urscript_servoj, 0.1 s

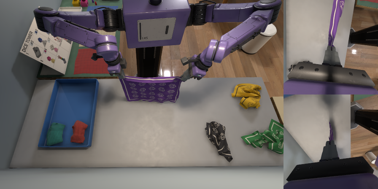R joints 142 65 61 127 -27 -103 7, 378 -200 1118, 2 14 -99, -99 13 0, 2. L joints 129 50 68 115 103 87 -66, 419 107 1118, -5 -33 -94, -99 14 0, 3. Torso joints 774. Base. Camera 784 -126 1757, -42 2 -91, 9 100 -1
servoj([2.4726, 1.1276, 1.0566, 2.2209, -0.4767, -1.7945, 0.1296]) # right
rq_move(248) # right
servoj([2.2527, 0.8773, 1.1858, 2.0093, 1.7955, 1.5182, -1.1436]) # left
rq_move(248) # left
set_torso([0.774])
set_base([0.000, 0.000, 0.0000])

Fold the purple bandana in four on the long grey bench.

servoj([2.3723, 1.1247, 1.0577, 2.2078, -0.5879, -1.7275, 0.0854]) # right
rq_move(255) # right
servoj([2.1910, 0.8545, 1.1574, 1.9842, 1.7728, 1.4504, -1.1444]) # left
rq_move(244) # left
set_base([0.000, 0.000, 0.0002])
